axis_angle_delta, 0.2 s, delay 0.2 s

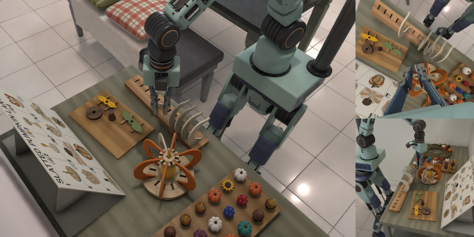R 479 -85 203, 0 0 -100, -73 68 0, 16. Base. Camera 888 368 939, -45 -42 -79, -73 68 6

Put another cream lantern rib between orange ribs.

position: -3.0 -3.7 0.2; rotation: 0.02 0.02 -1.00 16.4
base: 0.0 0.0 0.0
